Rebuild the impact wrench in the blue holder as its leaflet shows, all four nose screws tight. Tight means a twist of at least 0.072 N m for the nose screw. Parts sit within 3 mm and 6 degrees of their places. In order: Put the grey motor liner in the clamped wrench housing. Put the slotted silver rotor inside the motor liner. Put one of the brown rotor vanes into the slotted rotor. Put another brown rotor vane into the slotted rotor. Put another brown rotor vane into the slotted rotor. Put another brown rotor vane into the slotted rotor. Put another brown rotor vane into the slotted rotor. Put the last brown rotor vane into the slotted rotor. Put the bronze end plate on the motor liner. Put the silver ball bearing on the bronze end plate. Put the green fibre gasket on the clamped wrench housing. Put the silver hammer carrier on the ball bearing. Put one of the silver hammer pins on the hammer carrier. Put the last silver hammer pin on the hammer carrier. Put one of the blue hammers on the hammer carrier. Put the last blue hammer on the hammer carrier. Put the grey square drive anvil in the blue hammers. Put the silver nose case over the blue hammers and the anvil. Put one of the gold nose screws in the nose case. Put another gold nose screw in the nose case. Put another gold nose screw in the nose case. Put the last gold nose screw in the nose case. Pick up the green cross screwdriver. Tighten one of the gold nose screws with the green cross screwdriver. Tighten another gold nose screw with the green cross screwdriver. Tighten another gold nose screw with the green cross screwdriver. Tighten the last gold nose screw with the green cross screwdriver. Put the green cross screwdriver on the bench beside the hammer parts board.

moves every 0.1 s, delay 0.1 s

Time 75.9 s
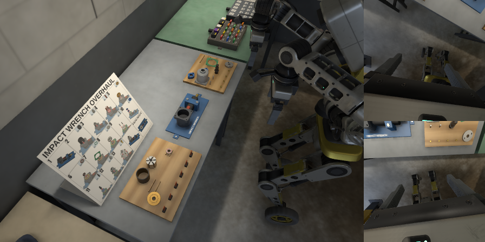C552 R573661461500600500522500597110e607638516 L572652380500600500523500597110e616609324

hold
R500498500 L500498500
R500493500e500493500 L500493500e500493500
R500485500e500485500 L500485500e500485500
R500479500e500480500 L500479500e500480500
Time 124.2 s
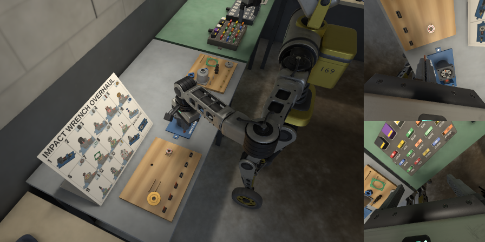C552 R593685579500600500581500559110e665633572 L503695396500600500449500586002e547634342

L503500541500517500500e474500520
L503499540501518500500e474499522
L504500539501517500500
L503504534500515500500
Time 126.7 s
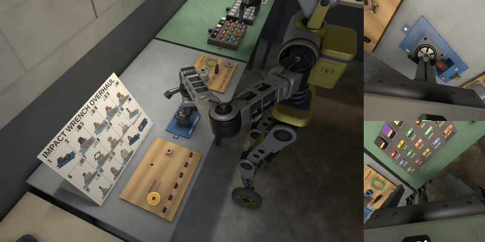C552 R593685579500600500581500559110e665634572 L506710424499600500490500599002e530638358

hold
hold
L500498500
L500490500
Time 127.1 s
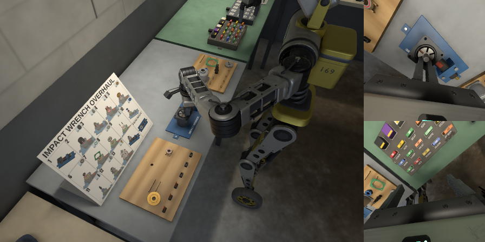C552 R593685579500600500581500559110e665634572 L506709424500600500490500599008e530638358

L500480498500499501500
L498477484500494501500
L495479469500489500500
L494487458500485499500
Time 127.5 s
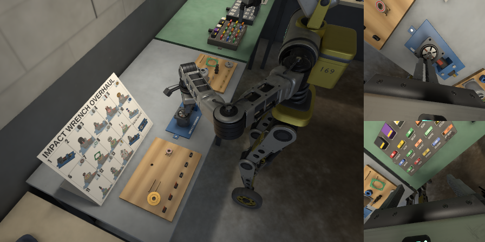C552 R593685579500600500581500559110e665634572 L505700417499600500481500598008e535636352

L493496453500482499512
L493500451499481500500
L493500451499481500500
L493500450500482500500
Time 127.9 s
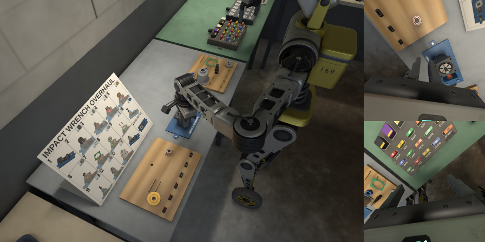C552 R593685579500600500581500559110e665634572 L501699396500600500454500589020e548634341

L493501450500482500500
L492500451500481500500
L492500452500481500500
L493500451499482500500
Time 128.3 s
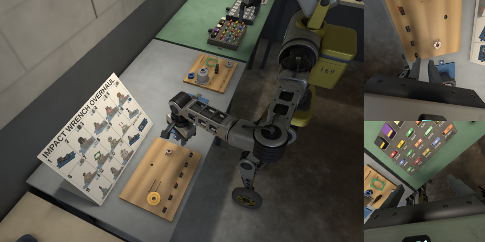C552 R593685579500600500581500559110e665634572 L498699374500600501431500572020e558633335

L493500451499482500500
L493500451500482500500
L493503453500482500500
Re500499500 L494515461500485500500e503504499
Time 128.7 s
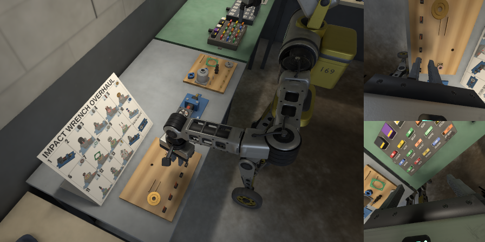C552 R593685579500600500581500559110e665634572 L495700352500600501413500550020e563632333

L496527471499489500500
L497528485
L500523496499498500500
L500512501
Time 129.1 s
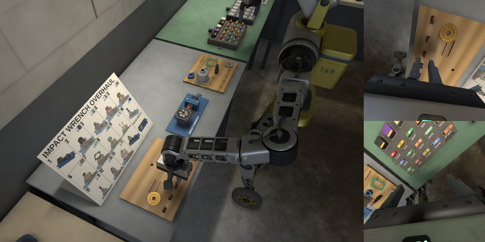C552 R593685579500600500581500559110e665633572 L494711344501600500409501541020e561634333

hold
hold
L500500500
L500501500500501500491
L500507499
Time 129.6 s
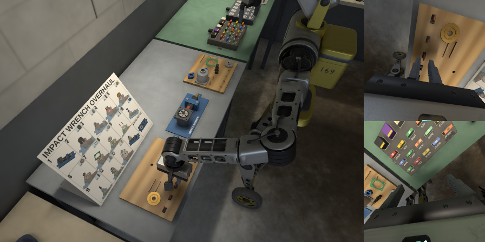C552 R593685579500600500581500559110e665633572 L494712344500600500409500541013e561634333

L500514499
L500515500
L500513500
L500508500
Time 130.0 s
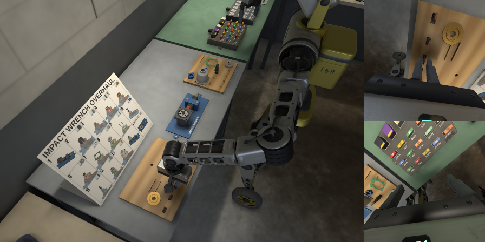C552 R593685579500600500581500559110e665633572 L494718344500600500409500541011e559634334

hold
hold
L500499500501500501489
hold
L500500500500500500500
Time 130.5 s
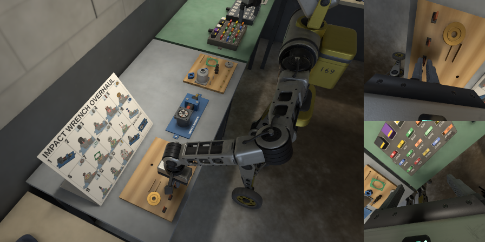C552 R593685579500600500581500559110e665633572 L494718344500600500409500541002e559634334

hold
L500499500
L500493500
L500486500
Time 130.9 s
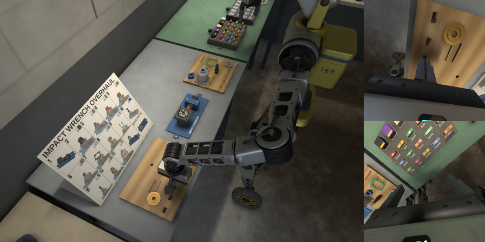C552 R593685579500600500581500559110e665633572 L494718344500600500409500541002e560634334

L501481500
L500476500
L500467500
L500460503
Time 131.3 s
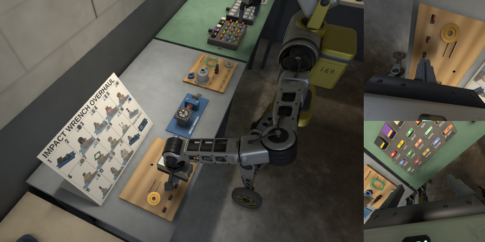C552 R593685579500600500581500559110e665633572 L494708344500600500409500541002e563633333

L501465517500506500500
L501477532500513499500
L501489542500516499500
L501497547500517500500
